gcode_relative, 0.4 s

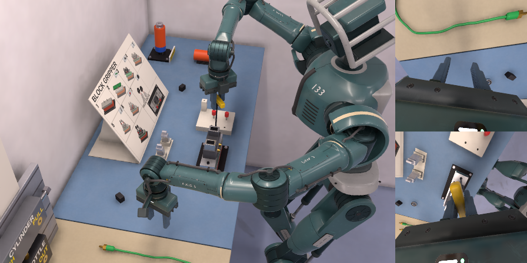R 399 -73 216, 0 0 -100, -91 -42 0, 15. L 581 299 90, -1 0 -100, 83 -56 -1, 46. Base. Camera 498 1096 1161, -2 -74 -67, -100 2 2

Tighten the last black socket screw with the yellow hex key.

T1 G91 G1 X-0.6 Y0.0 Z1.3 A0.2 B-0.4 C51.1 S0.4
